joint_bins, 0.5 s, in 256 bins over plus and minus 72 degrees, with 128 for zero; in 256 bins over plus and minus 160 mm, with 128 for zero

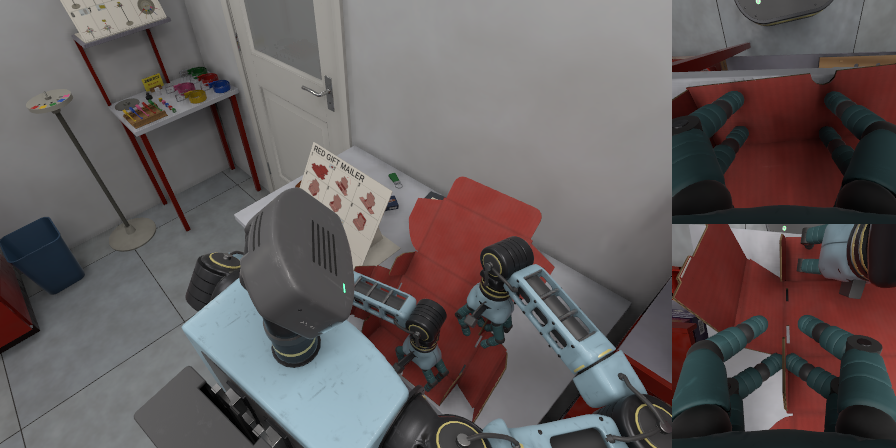R joints 74 45 -71 114 -93 103 161, 403 -147 190, -9 1 -100, 8 100 0, 25, tips 18 -21 131, 19 20 131, -19 7 125, -19 -7 126. L joints 49 8 -83 97 -130 95 163, 330 -55 17, 0 0 -100, 20 98 0, 69, tips 19 43 131, 19 -42 131, -19 -43 131, -19 43 131. Torso joints 738. Base. Camera -106 -262 991, 50 51 -70, 64 -76 -8

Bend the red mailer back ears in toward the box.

124 113 121 88 115 116 102 56 128 128 128 128 128 128 128 128 128 128 128 128 128 128 128 128 128 128 128 165 128 129 128 128 128 128 128 128 128 128 129 127 128 128 128 128
